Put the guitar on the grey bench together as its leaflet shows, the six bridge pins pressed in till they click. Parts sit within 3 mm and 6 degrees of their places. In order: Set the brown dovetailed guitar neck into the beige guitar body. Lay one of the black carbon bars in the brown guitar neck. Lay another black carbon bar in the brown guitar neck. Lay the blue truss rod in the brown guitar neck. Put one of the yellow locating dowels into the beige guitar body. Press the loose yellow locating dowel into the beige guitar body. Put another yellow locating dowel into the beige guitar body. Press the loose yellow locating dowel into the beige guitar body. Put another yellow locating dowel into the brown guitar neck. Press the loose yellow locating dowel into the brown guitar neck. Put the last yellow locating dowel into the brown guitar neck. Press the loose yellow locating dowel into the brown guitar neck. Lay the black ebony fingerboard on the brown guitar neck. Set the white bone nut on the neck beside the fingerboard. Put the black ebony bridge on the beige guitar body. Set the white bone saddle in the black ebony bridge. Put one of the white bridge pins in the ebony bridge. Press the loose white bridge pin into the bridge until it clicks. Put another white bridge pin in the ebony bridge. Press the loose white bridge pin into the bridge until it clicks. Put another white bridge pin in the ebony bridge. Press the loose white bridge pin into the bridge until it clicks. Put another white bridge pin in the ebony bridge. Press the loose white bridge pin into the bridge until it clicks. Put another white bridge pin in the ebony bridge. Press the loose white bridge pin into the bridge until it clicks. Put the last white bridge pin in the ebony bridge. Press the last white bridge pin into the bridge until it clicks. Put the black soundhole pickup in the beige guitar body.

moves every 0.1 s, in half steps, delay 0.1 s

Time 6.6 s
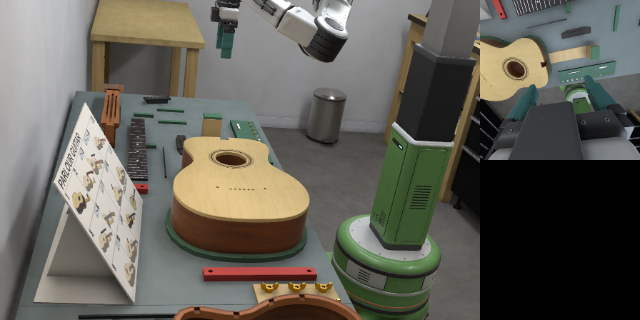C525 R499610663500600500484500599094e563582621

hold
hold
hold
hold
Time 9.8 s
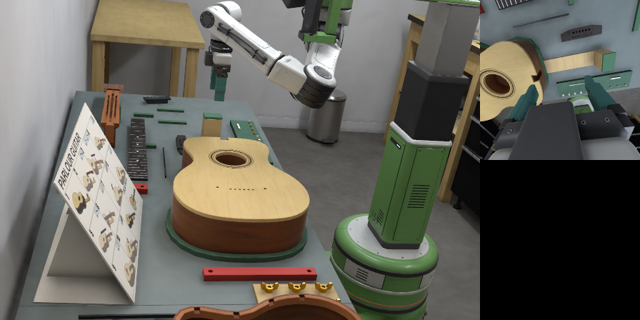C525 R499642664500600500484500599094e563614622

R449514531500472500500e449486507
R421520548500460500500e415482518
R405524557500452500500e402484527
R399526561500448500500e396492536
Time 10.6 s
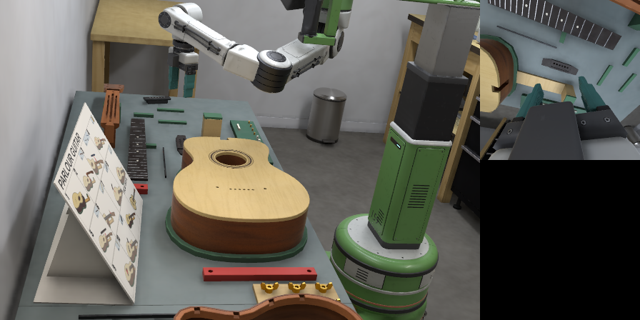C525 R465651684500600500430501572072e526609636

R397528562500448503500
R399528561500446503500
R397526562501446502500
R397526562501446502500
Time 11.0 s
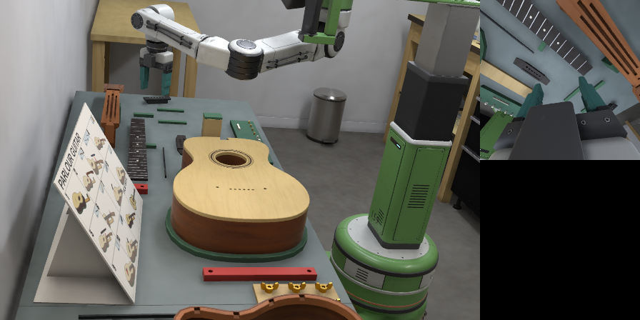C525 R444656697501600500408501540072e508609652

R397526562500448503500e429496597
R397526562500448503500
R401524560500448503500
R419522548501456502500
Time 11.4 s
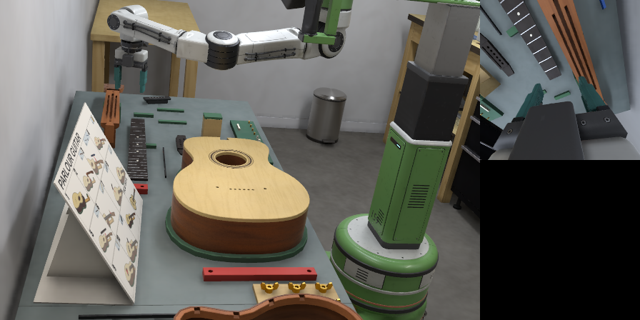C525 R423662710501600500400501503072e494608675

R441516534500470500500
R468508517500484503500
R489502508500494503500
hold
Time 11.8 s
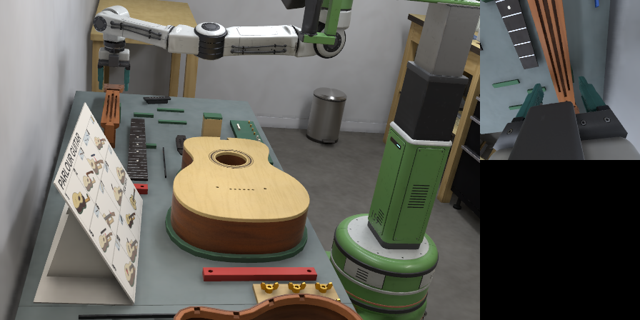C525 R412665717500600500401500484072e489608686

hold
hold
R499514498
R496528498500498500500
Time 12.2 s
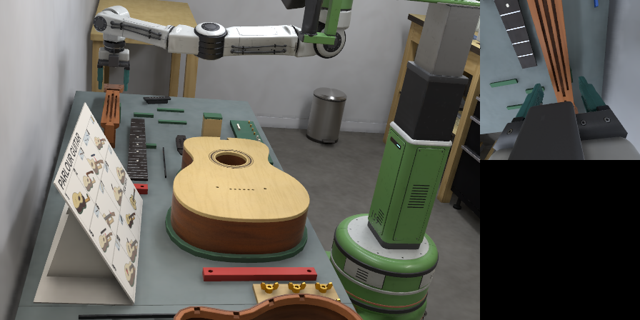C525 R412665716500600500401500484072e489608686

R496544498
R497548500500498500500
R500540500
R498526501
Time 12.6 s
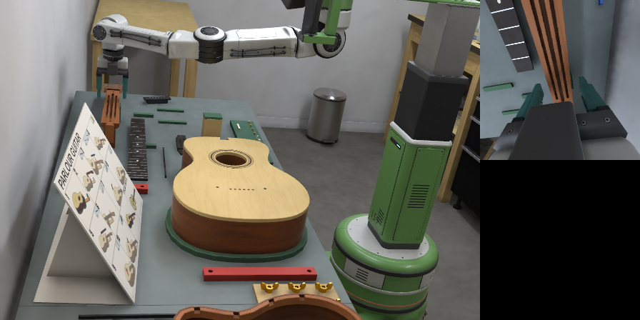C525 R411674716500600500402500482072e489613688

R500516500
R500512500
hold
hold
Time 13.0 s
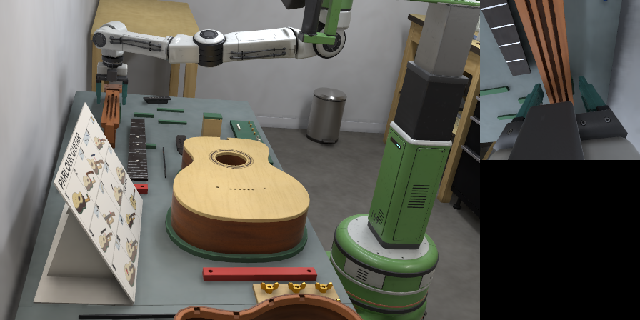C525 R411677716500600500402500482072e489614689

hold
hold
R503500500
R506500501500500500460
R506500501500500500460
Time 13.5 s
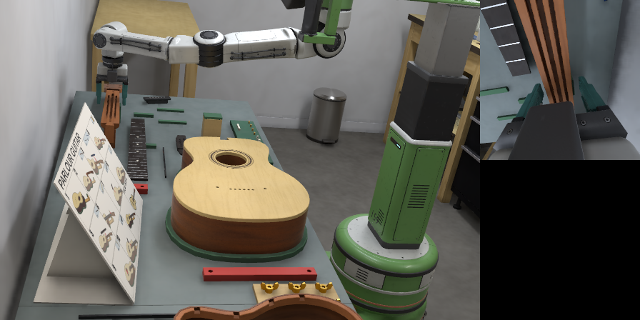C525 R412678716500600500402500482072e489614688

R501498502500500500460
hold
R500498500500500500460
R501500502500500500460
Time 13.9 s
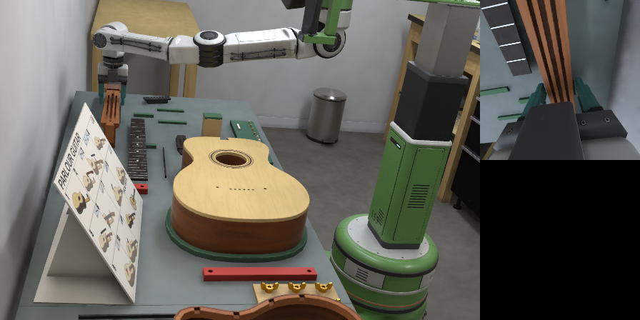C525 R412677716500600500402500482051e489614688

R500500500500500500460
R500500500500500500490
R500498500500500500490
R500492500500500500490
R500482500
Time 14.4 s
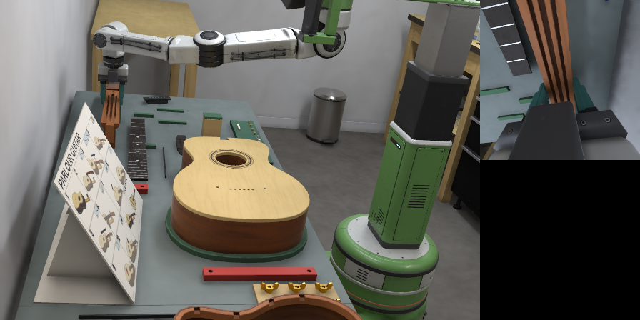C525 R412677716500600500402500482049e490614688

R500460500
R504440499e501464484
R516428498
R534432493
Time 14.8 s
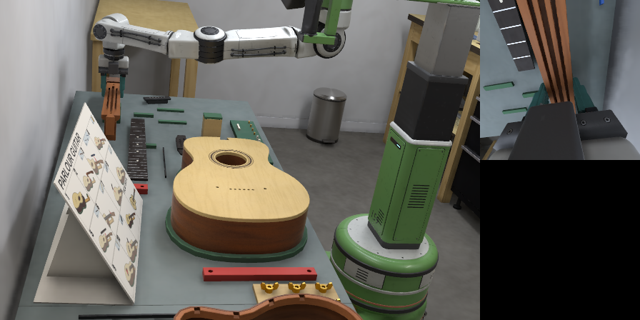C525 R413667716500600500402500482049e490609685

R562450488
R585468482
R599482481e551512403
R602484482e553508412
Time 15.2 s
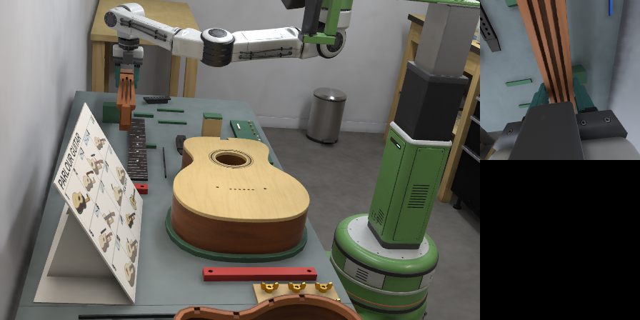C525 R429660713499600500402499482049e497609667

R604486481
R601486480500502497500
R602486482
R601484480500502500500e553502440
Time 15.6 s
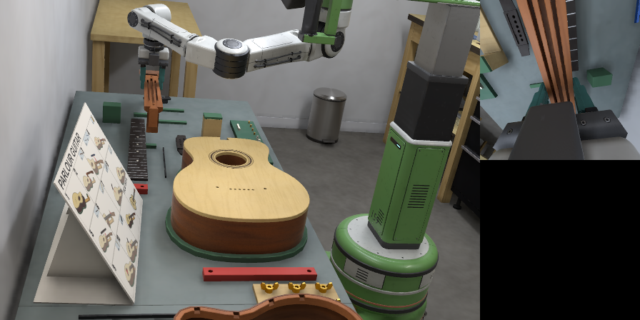C525 R450657709500600500401500483049e509612652

R601484480e557476438
R599486481e557474443
R596490484e554488452
R592492484e555504456
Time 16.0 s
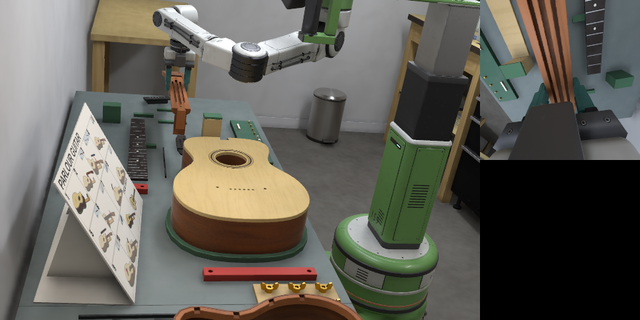C525 R471655705499600500401499483049e521609640

R586494483e551504464
R580494485e549504468
R578498486e550506470
R576498486e551508472
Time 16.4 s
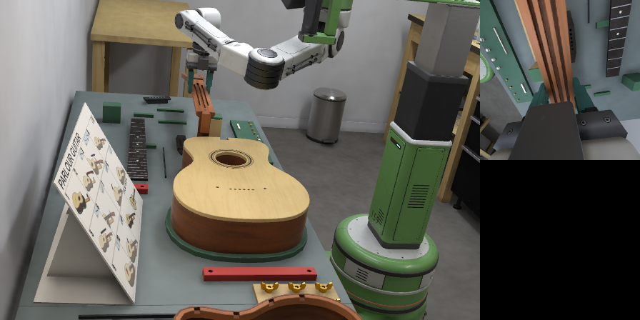C525 R488654701499600500401499483049e531610632

R564498487e544504476
R546496492
R525496497
hold
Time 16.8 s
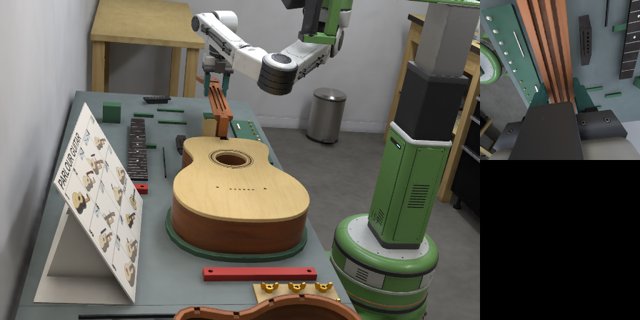C525 R498654700500600500401500483049e538611629

hold
hold
R499504496
R500510493500498500500
R501512494e508500497
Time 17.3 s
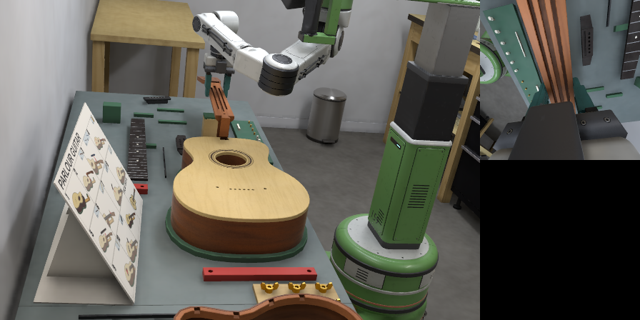C525 R498656699500600500401500483049e539612628

R502512499e503490498
R500516500e502494499
R500522500e503506500
R500530500e505498497
